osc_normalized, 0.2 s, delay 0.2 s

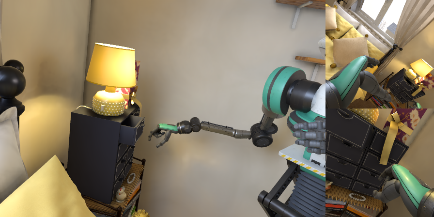R 334 -616 216, 43 -21 -88, 53 -73 44, 21, tips 15 21 124, 15 72 125, 6 43 74, -10 41 66, -21 39 60. L 421 58 570, 4 -94 -33, -100 -5 2, 96, tips 15 12 123, 21 -106 124, 4 -106 125, -13 -107 122, -28 -104 102. Camera 1033 268 701, -61 -75 -26, -79 59 17

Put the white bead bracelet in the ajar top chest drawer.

[0.053, -0.045, -0.286, -0.075, 0.100, 0.019, 0.56, 0.000, 0.000, 0.000, 0.000, 0.000, 0.000, 0.000, 0.000, 0.000, 0.000, 0.000, 0.000, 0.000, 0.000, 0.000, 0.000, 0.000, 0.000, 0.000, 0.000, 0.000, -1.00, 0.000, 0.000, 0.000, 0.000, 0.000, 0.000, 0.000, 0.000, 0.000, 0.000, 0.000, 0.000, 0.000, 0.000, 0.000]
